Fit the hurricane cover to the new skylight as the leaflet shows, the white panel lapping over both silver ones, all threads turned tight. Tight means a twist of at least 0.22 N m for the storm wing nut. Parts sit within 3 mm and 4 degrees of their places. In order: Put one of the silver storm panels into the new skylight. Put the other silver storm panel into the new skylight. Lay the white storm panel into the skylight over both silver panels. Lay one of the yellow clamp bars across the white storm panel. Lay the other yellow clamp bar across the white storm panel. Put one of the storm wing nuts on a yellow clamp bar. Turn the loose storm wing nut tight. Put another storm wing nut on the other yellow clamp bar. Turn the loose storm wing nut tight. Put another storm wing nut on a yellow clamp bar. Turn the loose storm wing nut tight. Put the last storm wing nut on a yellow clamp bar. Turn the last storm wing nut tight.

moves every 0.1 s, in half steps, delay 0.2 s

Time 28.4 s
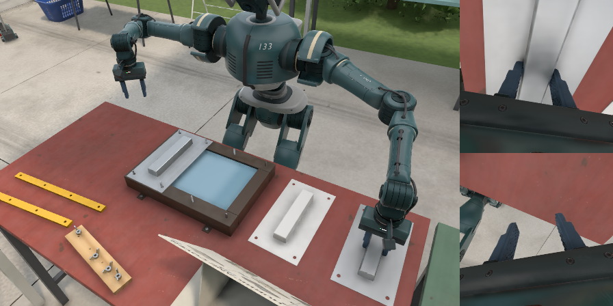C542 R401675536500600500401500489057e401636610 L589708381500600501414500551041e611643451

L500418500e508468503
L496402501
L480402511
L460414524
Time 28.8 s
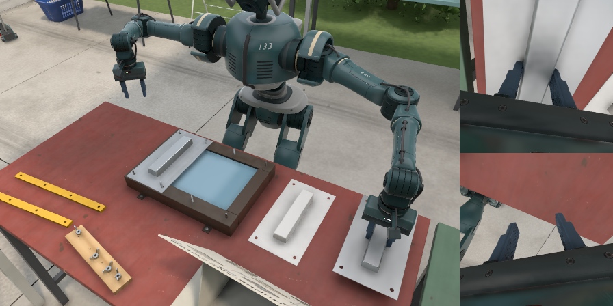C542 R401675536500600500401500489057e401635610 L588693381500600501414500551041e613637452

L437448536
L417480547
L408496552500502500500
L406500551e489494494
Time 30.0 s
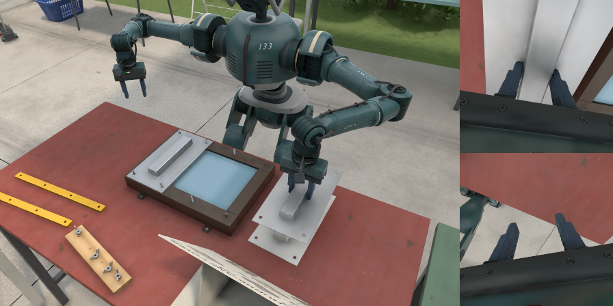C542 R401675536500600500401500489057e401635610 L538681410501600500414500552041e604634447

L408500554
L408498552
L408498552
L410502552
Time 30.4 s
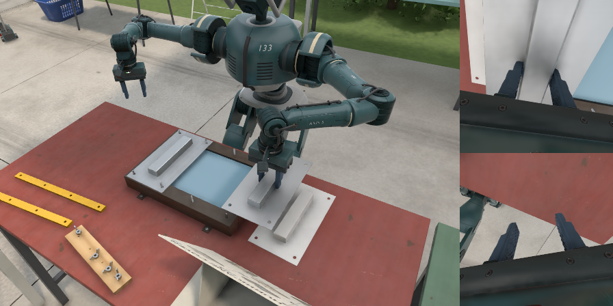C542 R401675536500600500401500489057e401637609 L515681423501600501415500552041e587633441

L410504552
L415506549500502500500e422496495
L442520533
L471534517
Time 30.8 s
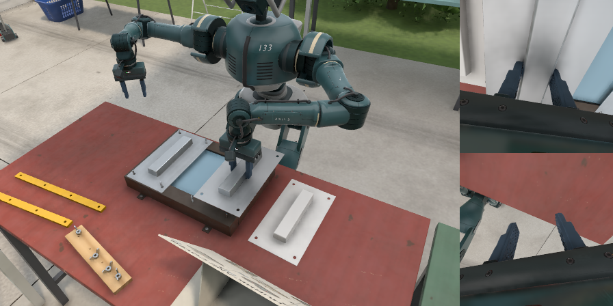C542 R401675536500600500401500489057e401636609 L496683434501600501415501552041e570633439

L491526507
L498506500500500502500
hold
hold
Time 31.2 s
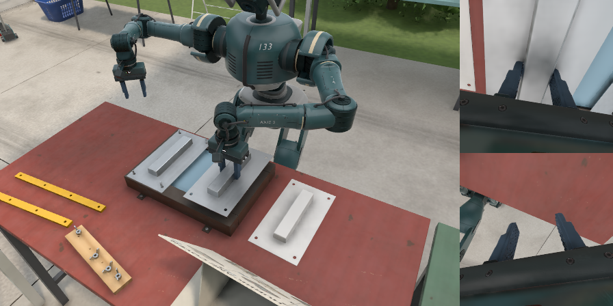C542 R401675536500600500401500489057e401636610 L492688436501600501415500553041e566636439

L500500500
L500502500
L500506500
L502508500
L502510500
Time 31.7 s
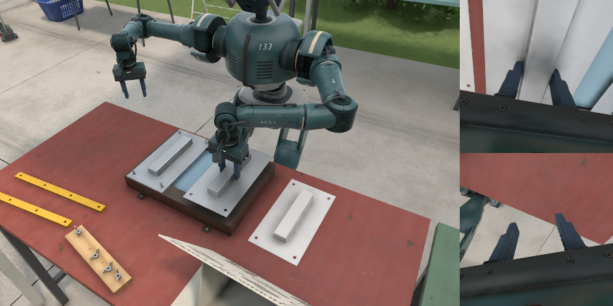C542 R401675536500600500401500489057e401636610 L492688436501600501415500553041e567636439

L500510500
L500510500
L500510500
L500510500
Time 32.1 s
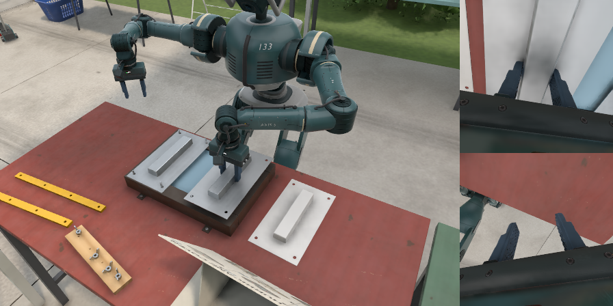C542 R401675536500600500401500489057e401636610 L492690436501600501415500553041e567637439

L500508500
L500508500
L500510500
L500510500
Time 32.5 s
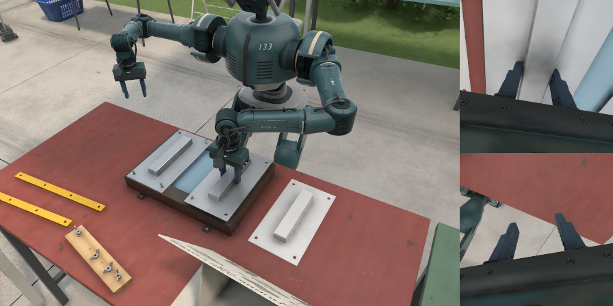C542 R401675536500600500401500489057e401636610 L492693436501600501415500553041e567638439

L500508500
L500508500
hold
hold
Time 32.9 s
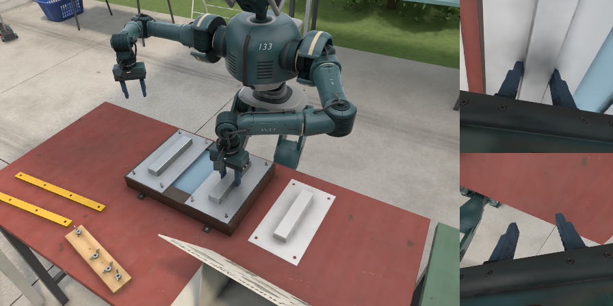C542 R401675536500600500401500489057e401636610 L492695436501600501415500553041e567639439

L500502500500500500516
hold
hold
hold
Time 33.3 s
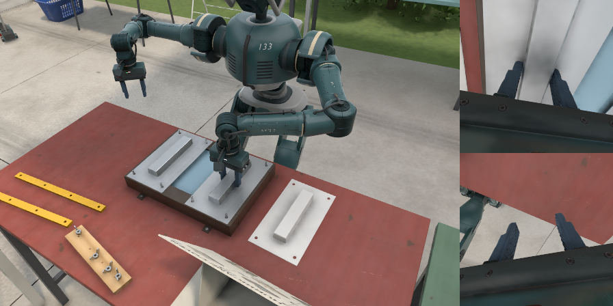C542 R401675536500600500401500489057e401636610 L492696436501600501415500553047e567640439

hold
hold
L500476500
L502452498
L518434491
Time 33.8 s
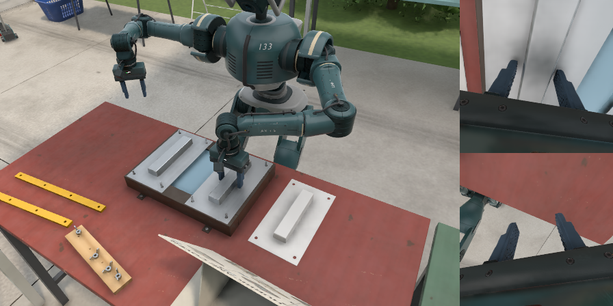C542 R401675536500600500401500489057e401636610 L492696436501600501415500553057e567640439

L538430480500500500507e538466500
L562452466e558474504
Re500504500 L583484455e574490504
L589500450500502498500
